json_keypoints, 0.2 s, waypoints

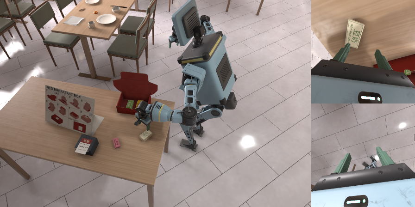R 443 -297 153, 15 -12 -98, -56 -83 2, 76. L 242 621 84, 1 -1 -100, 97 -24 1, 74. Base. Camera -282 1401 1410, 31 -58 -76, -88 -48 0
{"right": {"points": [425.4, -283.2, 271.2, 470.2, -257.5, 152.7, 416.3, -337.3, 154.1]}, "left": {"points": [241.3, 622.7, 203.8, 288.1, 609.5, 84.3, 196.6, 632.6, 83.3]}, "base": [0.0, 0.0, 0.000]}

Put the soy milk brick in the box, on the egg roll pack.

{"right": {"points": [425.2, -282.7, 271.6, 470.1, -257.1, 153.0, 416.2, -336.9, 154.5]}, "left": {"points": [220.0, 646.7, 196.8, 265.4, 631.3, 77.1, 175.9, 661.5, 76.5]}, "base": [-0.2, 0.1, 0.000]}
